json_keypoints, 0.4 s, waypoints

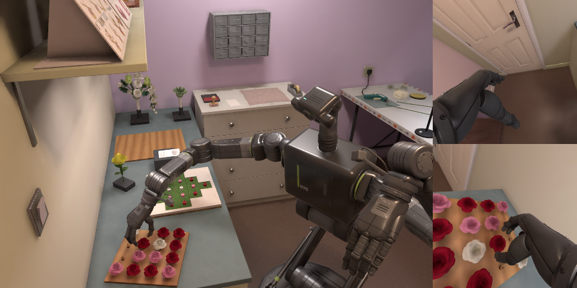R 623 -389 65, -1 1 -100, 100 1 -1, 52, tips 15 13 125, 24 80 125, 7 81 125, -10 40 66, -21 39 60. L 454 330 420, 0 0 -100, -100 0 0, 96, tips 15 12 123, 21 -106 124, 4 -106 125, -13 -107 122, -28 -104 102. Base. Camera 1027 518 973, -58 -66 -48, -75 67 -3
{"right": {"points": [624.1, -389.5, 185.3, 586.9, -389.0, 65.6, 659.3, -388.1, 65.0], "thumb": [14.9, 12.9, 124.6], "index": [24.1, 80.0, 125.0], "middle": [6.7, 80.6, 125.1], "ring": [-10.1, 40.1, 65.9], "little": [-21.3, 39.2, 59.5]}, "left": {"points": [454.4, 330.1, 539.5, 396.4, 330.1, 419.5, 512.4, 330.3, 419.5], "thumb": [15.0, 12.0, 123.1], "index": [21.1, -105.7, 124.2], "middle": [4.0, -106.2, 125.3], "ring": [-12.5, -106.9, 121.5], "little": [-28.1, -104.4, 102.2]}, "base": [0.0, 0.0, 0.000]}

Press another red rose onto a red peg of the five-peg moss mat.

{"right": {"points": [624.2, -388.7, 167.0, 594.2, -387.9, 47.3, 651.7, -387.1, 46.7], "thumb": [15.0, 21.2, 124.7], "index": [24.1, 72.3, 125.1], "middle": [6.6, 71.9, 125.1], "ring": [-10.2, 40.0, 65.8], "little": [-21.0, 39.2, 59.5]}, "left": {"points": [454.2, 330.1, 539.6, 396.2, 330.1, 419.6, 512.2, 330.3, 419.7]}}
